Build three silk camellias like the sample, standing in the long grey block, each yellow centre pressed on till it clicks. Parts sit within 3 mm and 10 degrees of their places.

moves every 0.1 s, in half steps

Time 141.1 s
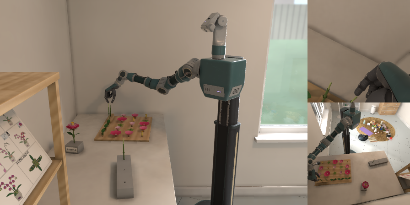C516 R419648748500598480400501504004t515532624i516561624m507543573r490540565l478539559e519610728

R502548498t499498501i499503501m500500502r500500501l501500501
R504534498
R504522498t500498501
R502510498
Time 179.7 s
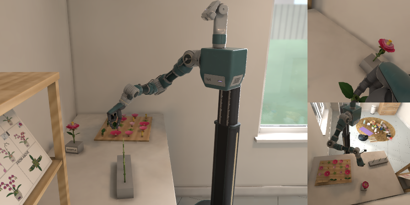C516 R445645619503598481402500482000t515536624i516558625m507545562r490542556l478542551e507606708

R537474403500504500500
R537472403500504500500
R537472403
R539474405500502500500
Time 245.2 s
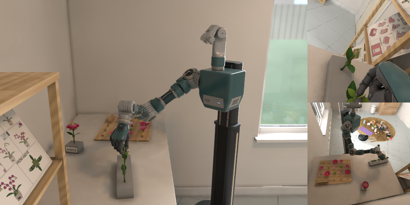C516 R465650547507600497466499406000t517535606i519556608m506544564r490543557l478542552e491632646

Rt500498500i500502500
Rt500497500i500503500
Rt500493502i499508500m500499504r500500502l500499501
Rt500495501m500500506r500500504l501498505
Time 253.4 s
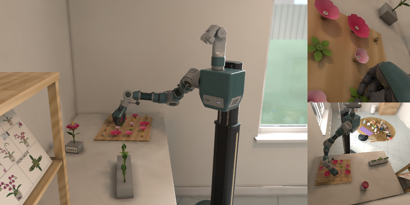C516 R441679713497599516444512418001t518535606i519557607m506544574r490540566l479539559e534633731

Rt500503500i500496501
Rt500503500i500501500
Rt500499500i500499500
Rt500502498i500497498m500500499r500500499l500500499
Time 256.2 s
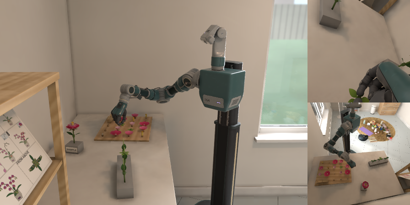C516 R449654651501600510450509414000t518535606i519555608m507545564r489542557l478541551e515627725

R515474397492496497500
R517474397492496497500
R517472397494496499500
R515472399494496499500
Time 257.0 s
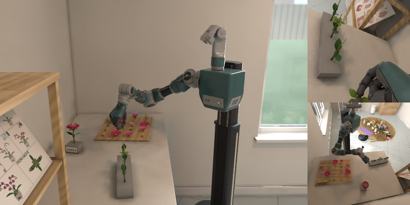C516 R455643605504600501455503411000t518535606i519555608m507545564r489542557l478541551e493626699

R515472397496496500500
R515472397496498500500
R515474399494498499500
R515474403
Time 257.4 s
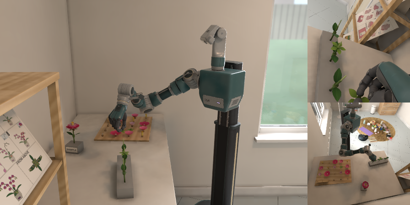C516 R458638583505600499457501410000t518535606i519555608m507545564r489542557l478541551e487628677

R513484421498498500500
R511500445498498500500
R507508470
hold
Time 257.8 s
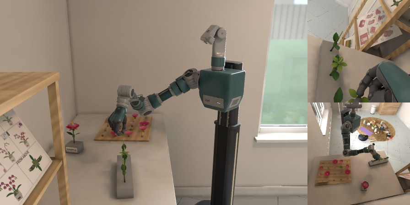C516 R459637572506600498458501409000t518535606i519555608m507545564r489542557l478541551e486628665

hold
hold
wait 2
R504500500
R506500501
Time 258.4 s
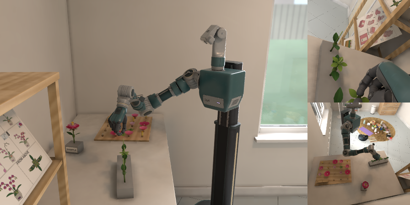C516 R459638572505600498458500409000t518535606i519555608m507545564r489542557l478541551e486629665

hold
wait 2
R504500500
R506504501500500498500
R508508501498500498500
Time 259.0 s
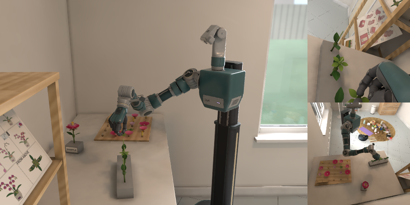C516 R460638572506600498458501409000t518535606i519555608m507545564r489542557l478541551e486629665

R508508501498500498500
R508508501498500498500
R508508499498500496500
R508508499
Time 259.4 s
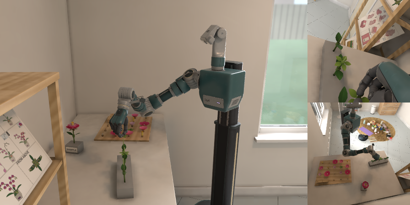C516 R461640572508600497458500409000t518535606i519555608m507545564r489542557l478541551e487630666

R506508499500500498500
R506508501500500498500
R506506501
R504504500
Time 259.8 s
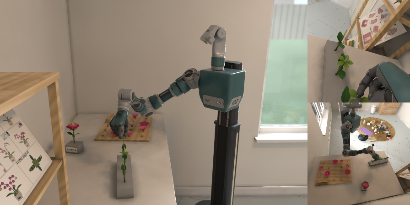C516 R462642572510599496458501409000t518535606i519555608m507545564r489542557l478541551e488631666

R502504500
R502506500
R504508500
R504508500
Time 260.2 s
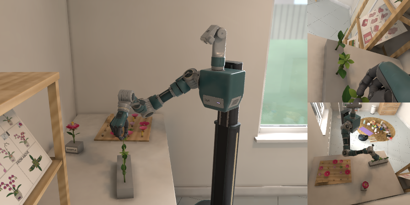C516 R462644572510599497458501409000t518535606i519555608m507545564r489542557l478541551e488632667

R502508500
R502508500
R504510500
R504510500
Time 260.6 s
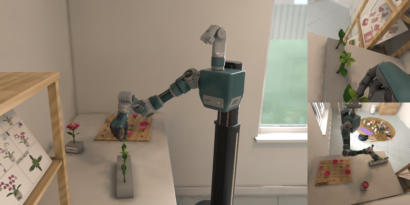C516 R462646572510599497458501409000t518535606i519555608m507545564r489542557l478541551e489633667

R504510500500502500500
R502510500
R502510498500502500500
R502510498
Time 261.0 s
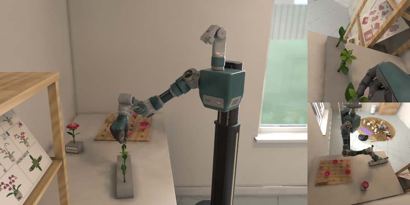C516 R462648572510599496457501410000t518535606i519555608m507545564r489542557l478541551e490634668

R504510500500502500500
R504508500
hold
hold
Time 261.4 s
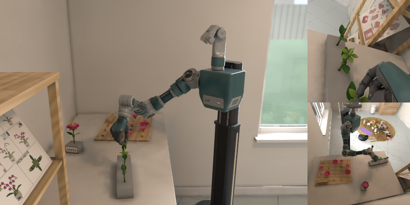C516 R462650572510599496456501410000t518535606i519555608m507545564r489542557l478541551e490635668

hold
Rt501502499i500498499
Rt501500500i500499500
Rt500499500i500501500
Rt499498500i500502500
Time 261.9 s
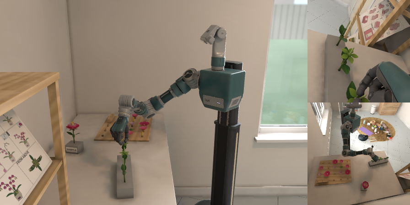C516 R462650572510599496456501410000t518535606i519555608m507545564r489542557l478541551e490635668

Rt499497500i500503500
Rt500493500i499509500m500499504r500500503l500499503
Rt500495500m500499507r500499504
Rt500497500i499506500m500499507l501497504
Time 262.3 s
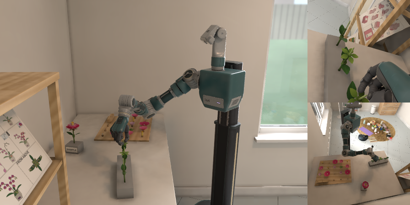C516 R462650572510599496456501410009t517529606i518563608m507544567r490542559l478541554e490635668

Rm500500506r501497504l501499504
Rr501498504l501499504
R502488500
R502468500m500500501l500500502
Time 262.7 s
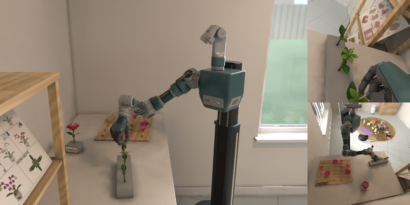C516 R462649572510599496456501410011t517529606i518565608m507544573r491539564l479539558e490634668

R503446508r500501501
R504428522l500500501
R503440551500502502500r499501501
R503474583
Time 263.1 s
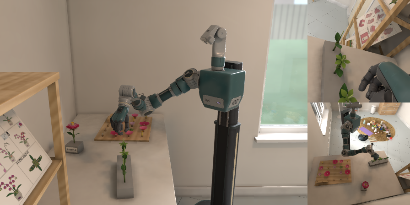C516 R462637578509599496455501410011t517529606i518565608m507544574r490540565l479539559e487630671

R503508601502502500500r500500501
R503522605
R503526605500502500500
R503528603500504500500e542488612
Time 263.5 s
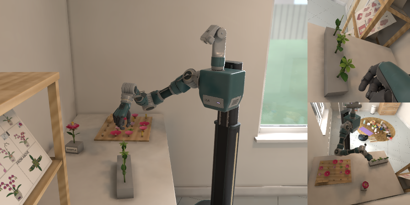C516 R461640601509600496454500411011t517529606i518565608m507544574r490540566l479539559e492628694

R503528603502504500500e549482607
R503528601502502502500e553480599
R503528601502502502500e562488590
R503530601502504500500e572506573
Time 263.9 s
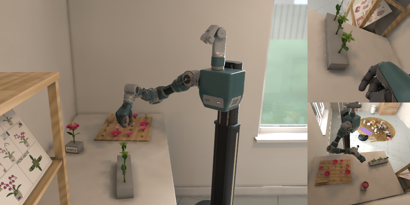C516 R461647623507600496451500413011t517529606i518565608m507544574r490540566l479539559e504625716

R503530601502504500500
R503530603502504502500
R501530604502504502500
R501530604502504500500
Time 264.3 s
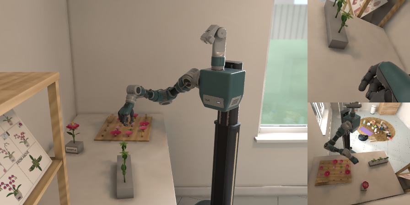C516 R461653646506600496449499414011t517529606i518565608m507544574r490540566l479539559e522631726

R501530604502504500500
R501532602
R501532602502504500500
R501530602
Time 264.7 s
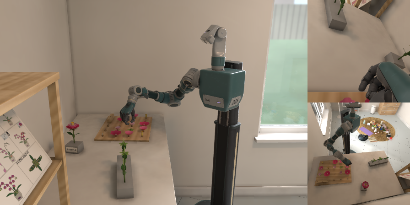C516 R461660669505600496446499416011t517529606i518565608m507544574r490540566l479539559e537635730

R499530600502502500500
R500534594
R500536572502502500500
R500538540
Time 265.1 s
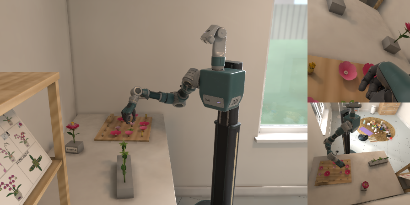C516 R461667689505600496445500417011t517529606i518565608m507544574r490540566l479539559e546636732

R501530514
R500514502
hold
R502500498500500502500
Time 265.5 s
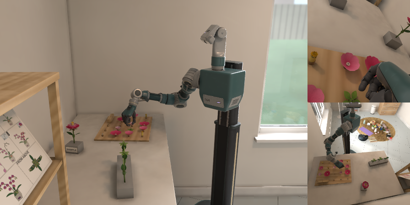C516 R461671692505600497445500417011t517529606i518565608m507544574r490540566l479539559e547637731

hold
hold
R500510496504502498500
R498522496510502499500
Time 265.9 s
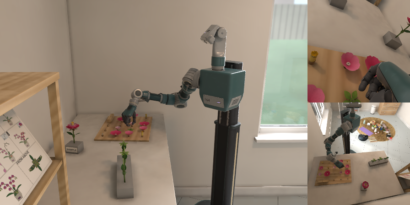C516 R461672692505600498444501417011t517529606i518565608m507544574r490540566l479539559e547637731

R498526496508500499500
R498524498506500499500
R500518498
R500512498
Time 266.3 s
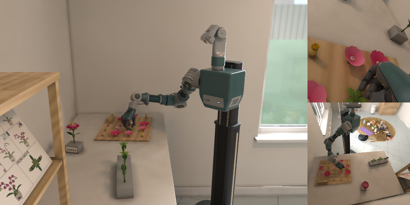C516 R460677691506600503444505417011t517529606i518565608m507544574r490540566l479539559e547637731

R502506498
hold
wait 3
R500500500
R498500498
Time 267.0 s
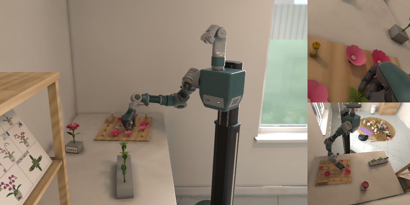C516 R460678691506600503444505417011t517529606i518565608m507544574r490540566l479539559e547638731

hold
hold
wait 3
R500502498
hold
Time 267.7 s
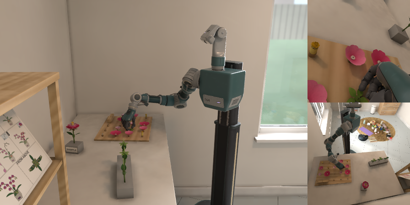C516 R460679691506600503444505417011t517529606i518565608m507544574r490540566l479539559e546638730

R502502500
R502502500
hold
hold
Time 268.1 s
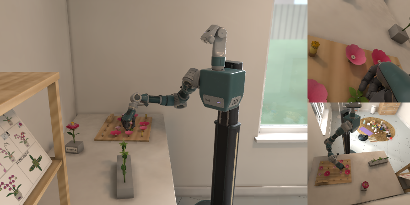C516 R460679691506600503444505417010t517529606i518565608m507544574r490540566l479539559e546638730

hold
Rt500501500i500499500
Rt500505500i500495500
hold
Ri500496500
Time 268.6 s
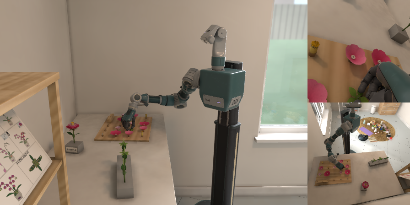C516 R460679691506600503444505417004t517533606i518561607m507544574r490540566l479539559e546638730

R502502498t500502500i500496501
Ri500496501
Rt500502500i500496500
Rt500503500i500495500
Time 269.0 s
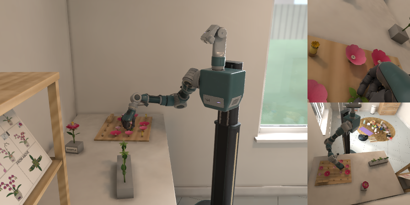C516 R460679691506600503444505417000t517535606i519556607m507544574r490540566l479539559e546638730

R502500498
Rt500498500i500500501
Rt500501498i500498498r500500499
Rt501504497i501496497m500500497r500500497l501500497
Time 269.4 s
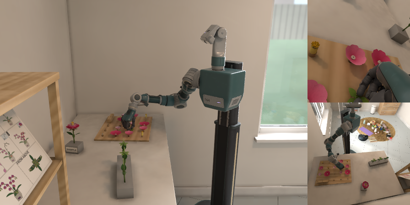C516 R460679691506600503444505417000t517535606i519555608m507544574r490540565l479539559e546638730

hold
Rt501505498i501495498m500500497r500500497
Rm500500497r500500497l501500497
Rm500500497
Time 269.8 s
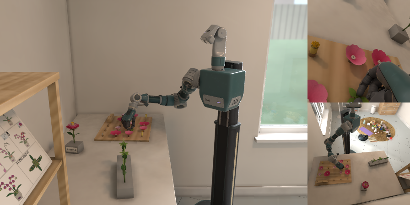C516 R460679691506600503444505417000t517535606i519555608m507544569r491540561l479539555e547638730

Rm500500497r500500497
Rm500500497r500500497l500500498
hold
R500500498i501496498m500500497r499501498l500501498
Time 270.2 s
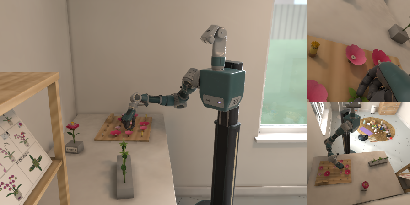C516 R460679691506600503444505417000t517535606i519555608m507544566r491539558l479539553e546638730

R500492498t500504498m500500497
R500482498m500501498l500501499
R500466496r500502499l500501499
R503454492t501504499
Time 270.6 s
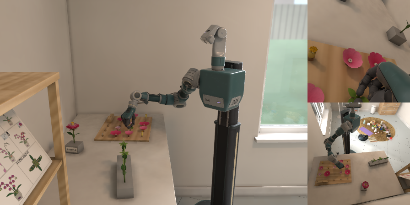C516 R460674691506600503444505417000t517535606i519555608m507545564r490541557l479541552e546637731

R503454466l500501500
R504458432
R506464408500498500500i500497498
R507468400
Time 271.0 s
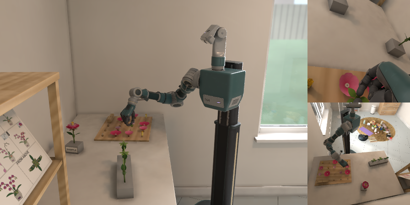C516 R460665676505600503445505417000t518535607i519555608m507545564r490542557l478541552e540635731

R507470398498498500500
R505470398498498500500
R505470398498496500500
R507468398
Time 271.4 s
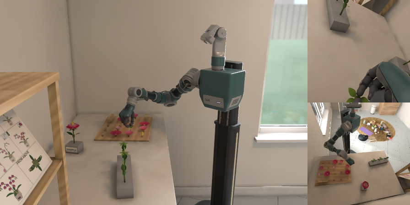C516 R461659653506600502447505416000t518535607i519555608m507545564r490542557l478541552e528633728

R507468400498498500500
R507470400498496500500
R507470400
R507470400498496502500e428482453
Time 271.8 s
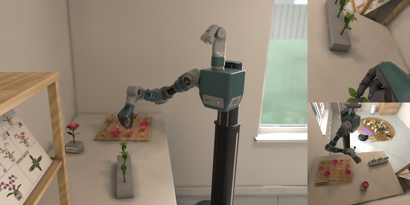C516 R462652631506600502449505414000t518535607i519555608m507545564r490542557l478541552e511627721

R505468400496496502500e433492440
R505468398e440504426
R505468400496498500500e448516413
R507470398496496500500e455524402
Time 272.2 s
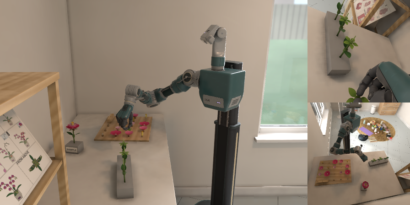C516 R463645609506600500451503413000t518535607i519555608m507545564r490542557l478541552e497628705

R507468398498496502500
R507468398498496502500
R507468400498496500500
R505470400498496500500
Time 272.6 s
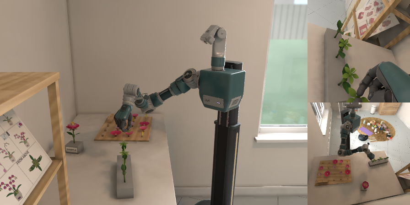C516 R464639587506600500454503411000t518535607i519555608m507545564r490542557l478541552e489631681

R505472398496496502500
R507476398
R507480398498498502500
R505486396498496500500
